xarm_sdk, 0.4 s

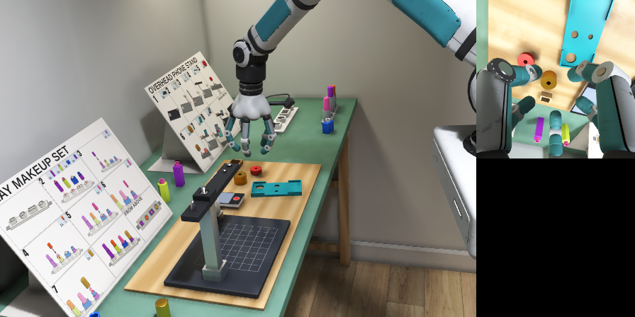R 566 -402 123, 8 0 -100, 68 73 5, 61, tips 0 -41 147, 35 -11 146, 22 30 146, -22 30 146, -35 -12 146. Base. Camera 343 847 670, 19 -89 -42, -98 -16 -10
arm.set_servo_cartesian([565.6, -402.3, 122.5, 176.9, 3.4, 136.6])
arm.set_gripper_position(326)
arm.move_thumb(0.0, -40.5, 146.8)
arm.move_index(35.5, -11.3, 146.3)
arm.move_middle(21.8, 30.1, 146.5)
arm.move_ring(-22.0, 30.0, 146.3)
arm.move_little(-35.4, -11.8, 146.2)
base.move(0.0, 0.0, 0.0)

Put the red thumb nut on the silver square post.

arm.set_servo_cartesian([569.6, -464.1, 63.9, 179.9, 0.0, 144.4])
arm.set_gripper_position(335)
arm.move_thumb(0.0, -39.1, 146.9)
arm.move_index(37.2, -11.6, 146.7)
arm.move_middle(22.7, 31.6, 146.9)
arm.move_ring(-23.1, 31.3, 146.7)
arm.move_little(-37.0, -12.4, 146.6)
base.move(0.1, 0.1, 0.0)
